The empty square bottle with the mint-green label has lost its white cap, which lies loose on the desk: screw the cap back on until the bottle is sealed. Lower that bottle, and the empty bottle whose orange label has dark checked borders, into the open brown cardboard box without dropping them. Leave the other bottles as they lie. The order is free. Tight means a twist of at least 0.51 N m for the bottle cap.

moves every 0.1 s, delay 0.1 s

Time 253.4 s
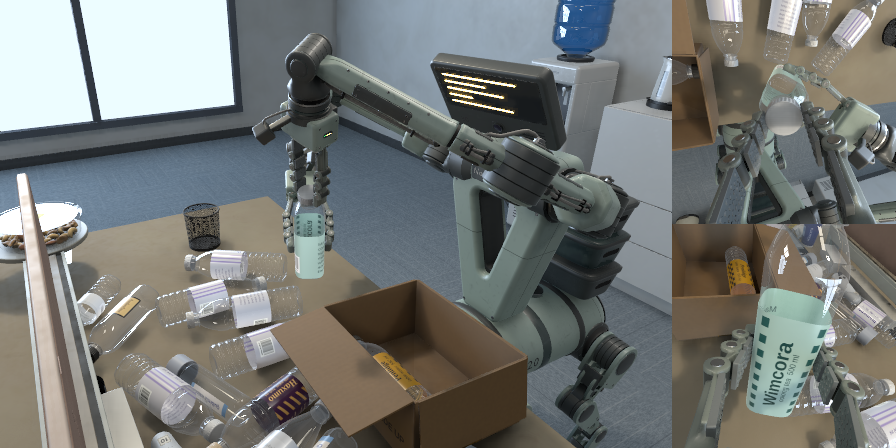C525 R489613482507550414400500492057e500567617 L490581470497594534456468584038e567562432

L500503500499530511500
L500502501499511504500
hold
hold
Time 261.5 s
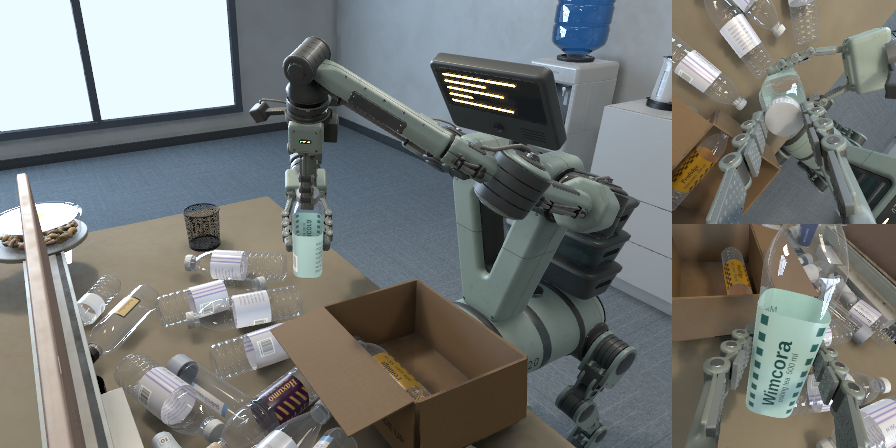C525 R489613482505550413400499494057e500566617 L490582470497594535507465593038e565565432

hold
hold
R499501500500499499500
R500500500500501500500
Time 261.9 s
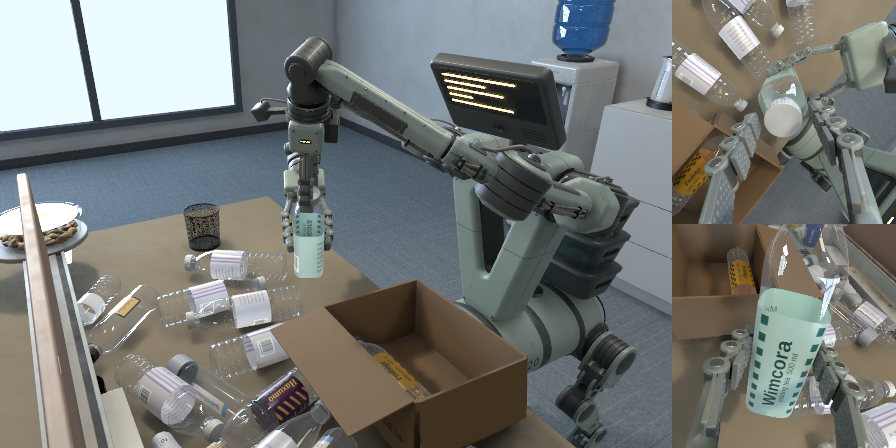C525 R489613482509550414400501490057e499569617 L490582470497593535510465593062e565565432

R500499500500502501500 L500499499
L500493497
R500500500500501501500 L502485493
L508477485499498499500
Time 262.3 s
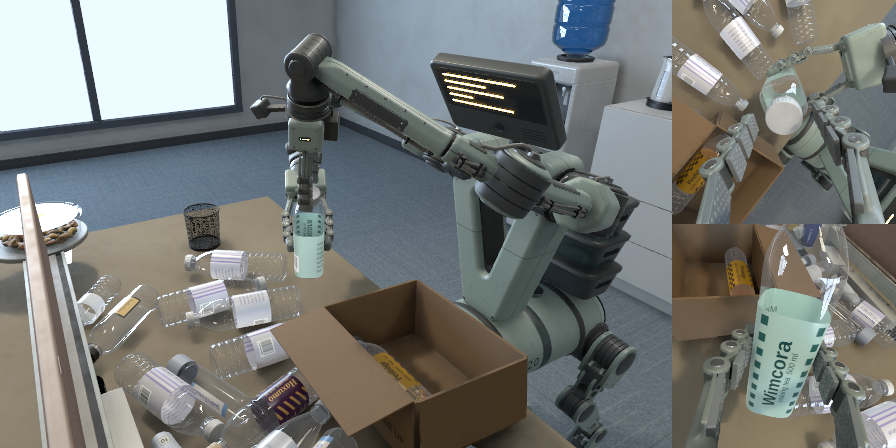C525 R489613482506550413400500492057e500567617 L490579468497593535511465593062e565564433

L513475477499496499500
Re499504501 L510483483499497499500
Re497511503
Re495517504
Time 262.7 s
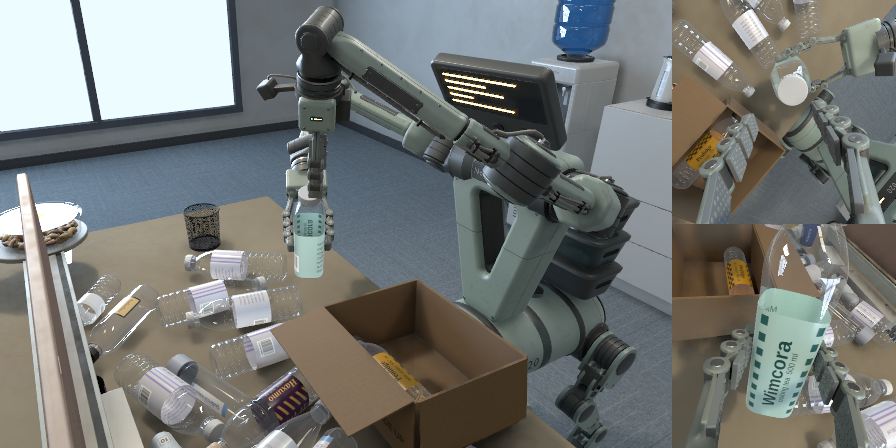C525 R489613482506550414400499493057e499569617 L494572462497594534507466594062e567560433

Re495519505
Re495520503
R501499499500501500500e496515501 L505501495500499500500
R505496495503500501500e497499493 L519501480499495498500e519499481
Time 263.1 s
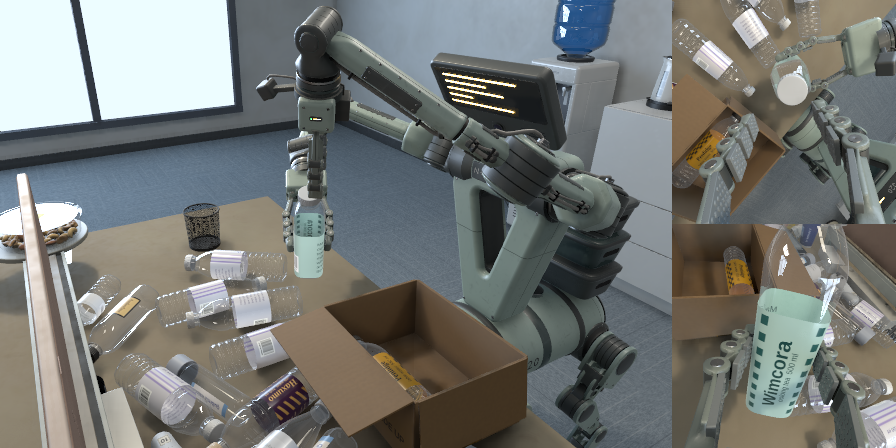C525 R489613482506550414400499493057e497576619 L495572461497594534506466594062e568560432

R512491489508499504500e498480482 L532501465498492497500e533497472
R520483480514498506500e499461466 L537502459498490497500e539496471
R526478474519496508500e502449450 L538502459498490496500e540496474
R531477469522495509500 L537502459498490496500e539495479
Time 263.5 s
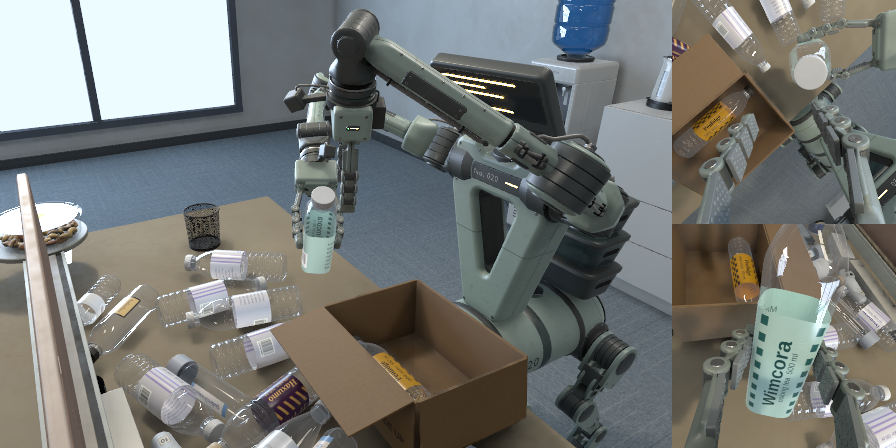C525 R497606474504566425401493489057e497562604 L510573444497595531491469595062e584559420

R534479466524495509500 L537502460497490496500e539494483
R537484464525494508500 L537502460497490496500e539493486
R538489463524493507500 L537502460498490496500e539493489
R539496462524493507500 L537502460498490497500e538493492
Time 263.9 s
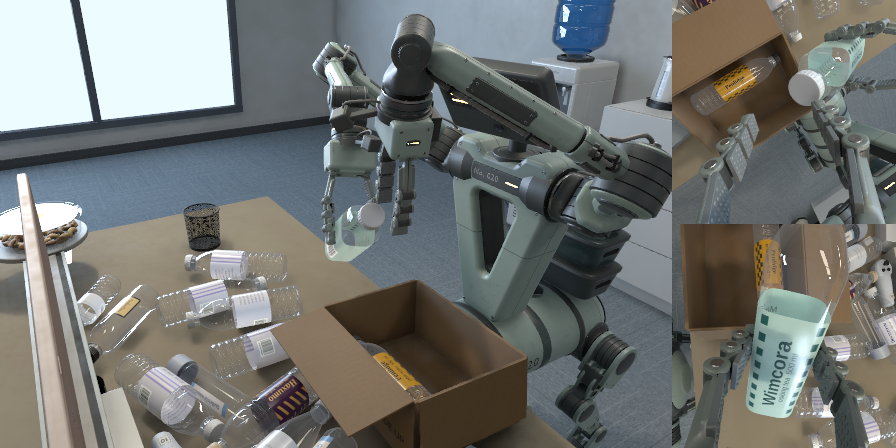C525 R512599458500590456404488476057e505543570 L526574427498596527475473593062e602556413

R539502463524492506500 L536502460497491497500e537492495
R537507464523492505500 L537502460497491497500e535491498
R534512467522493504500 L536502461497490497500e533492500
R529519472520493503500 L536502461497490497500e529493501
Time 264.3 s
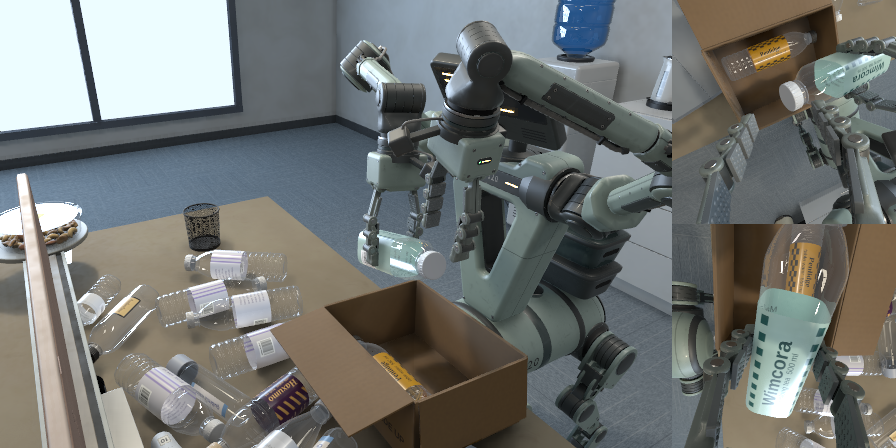C525 R528602442497600491408494461057e523543533 L542575409498597523460478589062e618553411

R523522478517494503500e535531441 L536501460497490497500e527492503
R515519485512496502500e525529458 L535502462497490497500e525493504
R509512491507498501500e515521475 L531502467497491497500e520494504
R503505497503499500500 L522501476498494498500e512496503
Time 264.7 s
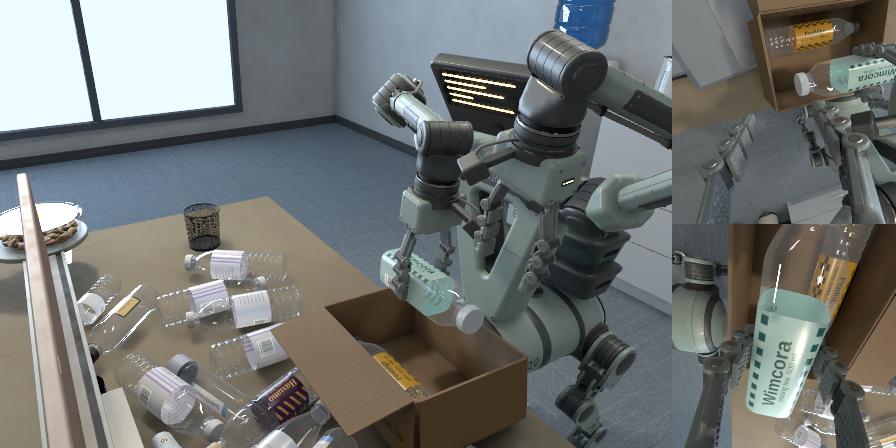C525 R536609435494599511411500455057e534555513 L557576392498598519447483583062e629551412

L513500486498497499500e507497502
R499500500 L505500494499498499500
hold
hold
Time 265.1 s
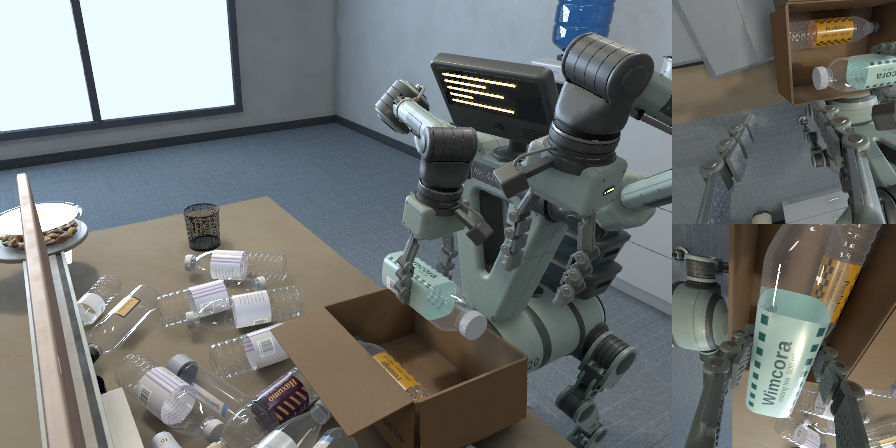C525 R536610435495599512411501454057e534556513 L561576388498598518444484581062e631550413

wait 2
L500500500
hold
L499500501
hold
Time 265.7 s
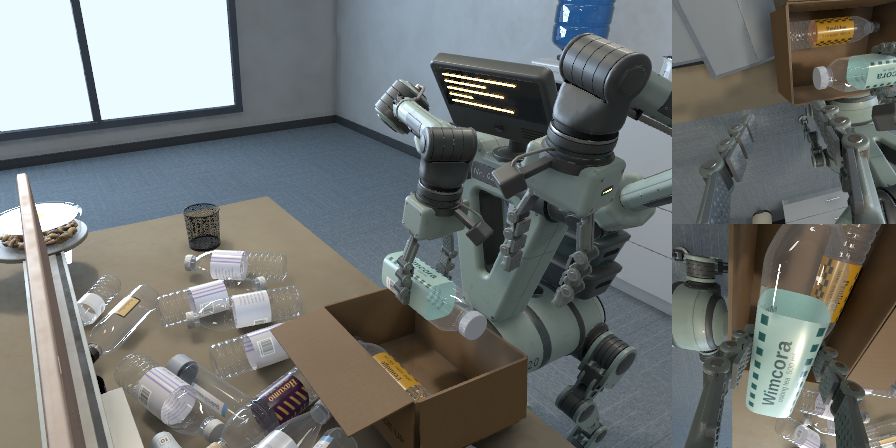C525 R536610435495599512411501454057e534556513 L560576388499598518444484581062e631550413

L500500500
hold
hold
R500506500
R501515500
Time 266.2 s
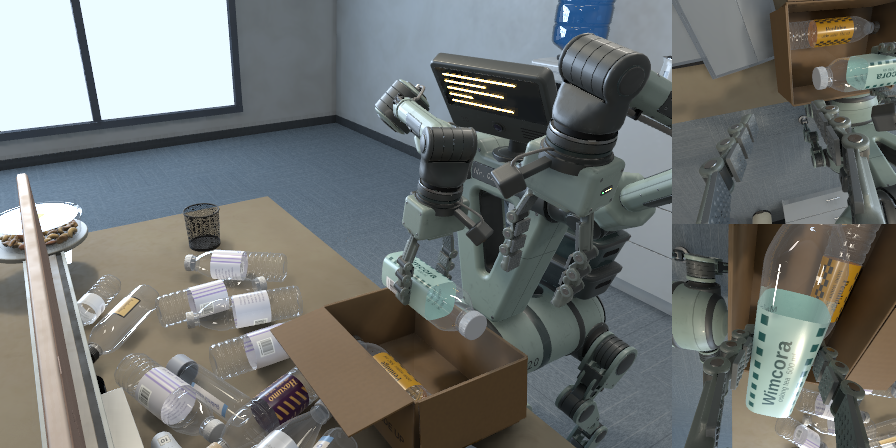C525 R536611435495599512411500454057e534556513 L560576388499598518444484581062e631550413

R502527500
R503538500
R505543501
R506542501
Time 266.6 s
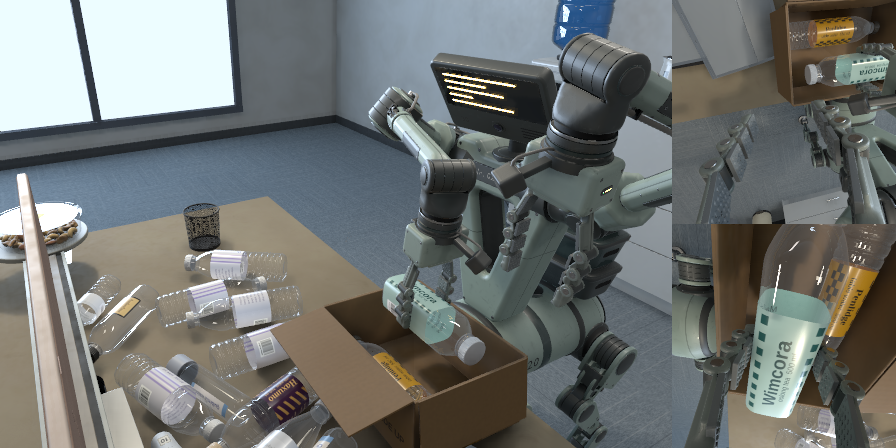C525 R537626435494599512411501454057e530561512 L560576388499598518444484581062e631550413

R505538500499500501500
R503534499
R501527499
R501519499e500506497
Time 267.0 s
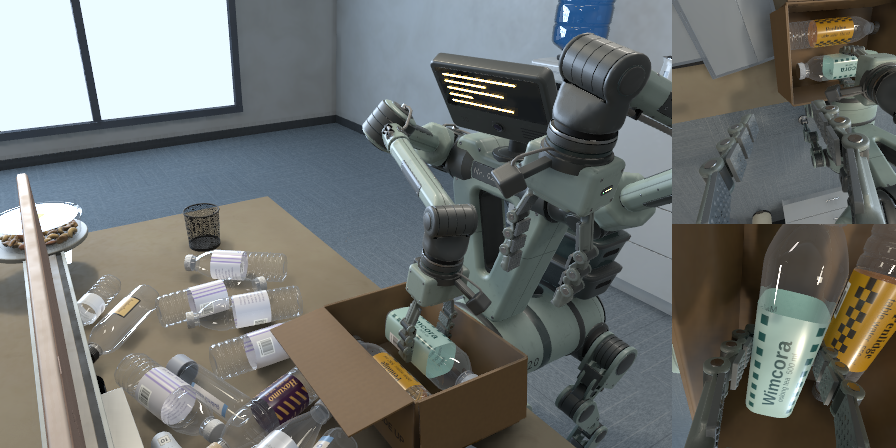C525 R539642435494599511411500454057e528566511 L560576388499598518444484581062e631550413

R500513500e501503497
R500510500
R500506500
hold
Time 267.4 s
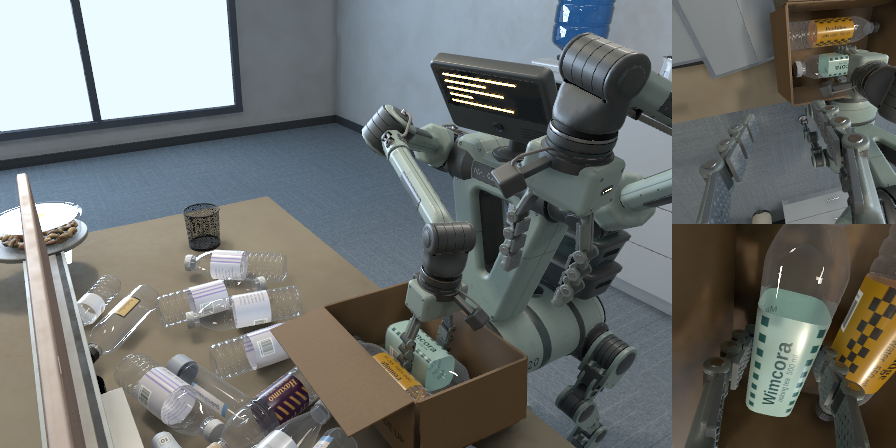C525 R539645435494599511411499454057e528567510 L560576388499598518444484581062e631550413

R500502500 L500500500
hold
hold
hold
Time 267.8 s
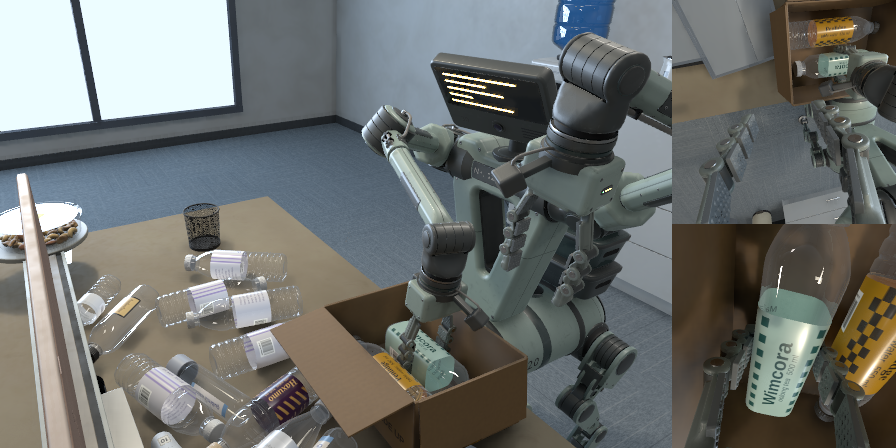C525 R539645435494599511411499454057e528568510 L560576389499598518444484581062e631550413

R500500500
hold
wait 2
R500500500500500500511
hold
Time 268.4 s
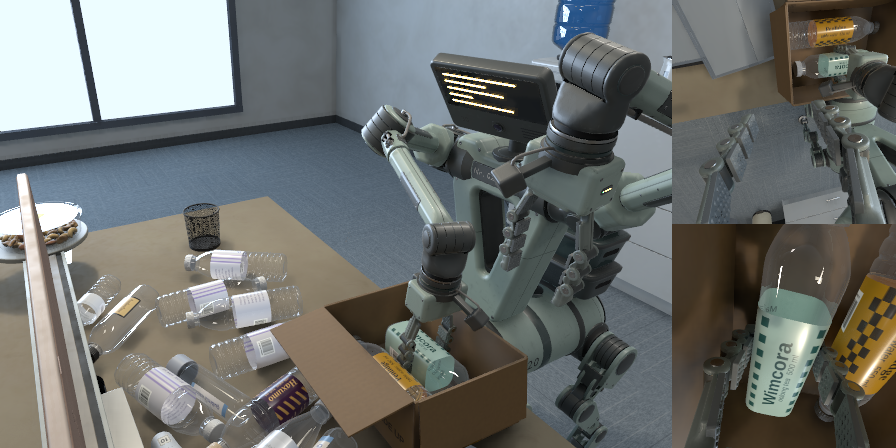C525 R539645435494599511411499454057e528567510 L560576388499598518444484581062e631550413

hold
hold
hold
hold
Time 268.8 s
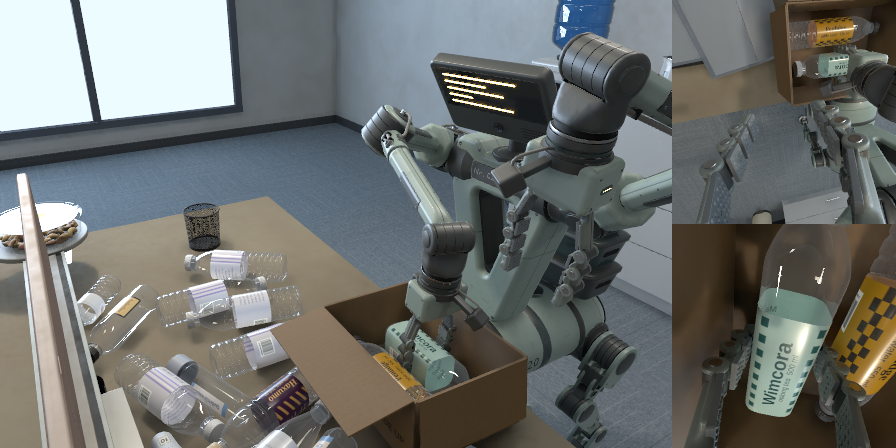C525 R539645435494599511411499454068e528567510 L560576388499598518444484581062e631550413

hold
hold
R500498500
R500491500
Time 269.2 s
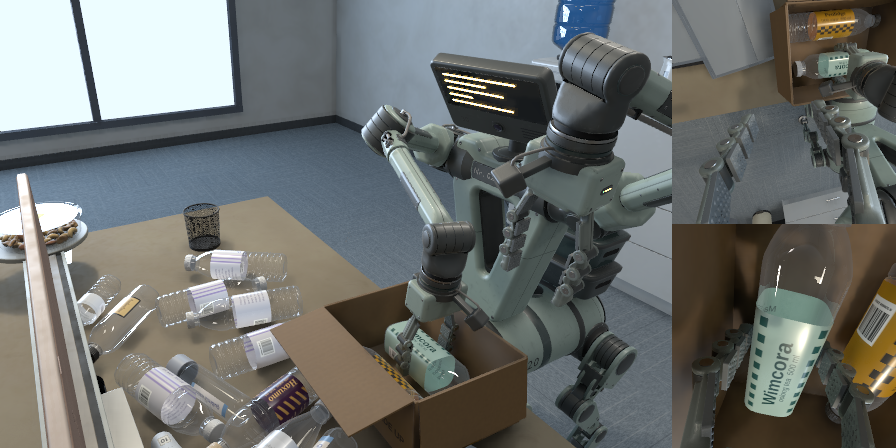C525 R539645435494599511411499454068e528567510 L560576388499598518444484581062e631550413

R500482501
R499472501
R498463501
R496457500
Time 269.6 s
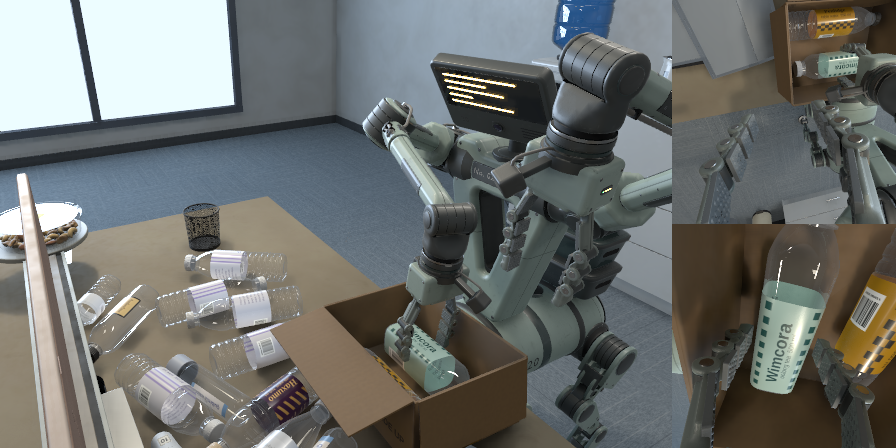C525 R538631435494599511411499454068e529562512 L560576388499598518444484581062e631550413

R495454502
R493451506
R492451510
R492453514
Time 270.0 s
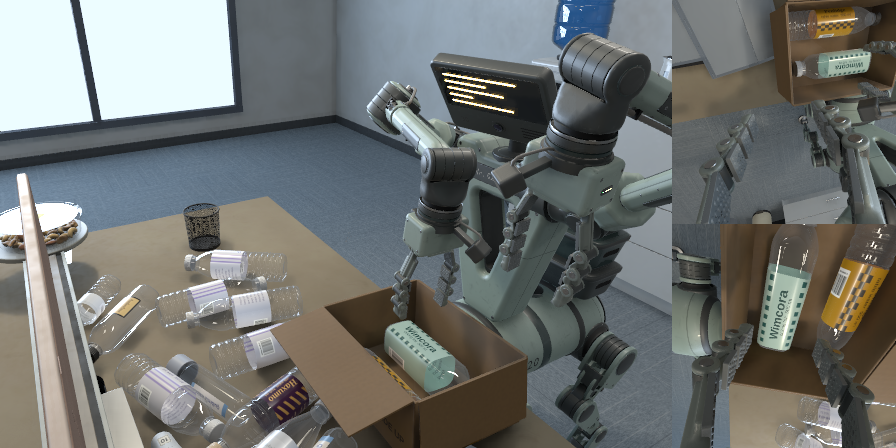C525 R536612438494599511411499454068e531555516 L560576388499598518444484581062e631550413

R493460514
R495471511e503486508
R497484506e504491504
R498494503
